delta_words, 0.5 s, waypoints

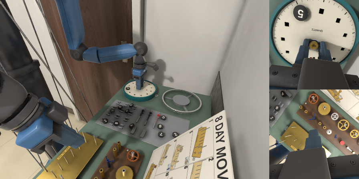R -146 288 204, 41 89 19, 43 0 -90, 0. L 25 437 684, -1 100 0, 44 0 90, 25. Base. Camera 477, -1 56 83, 100 2 0

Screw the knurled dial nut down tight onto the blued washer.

R right 0 L right 0 ccw 9 close 25 B500500500
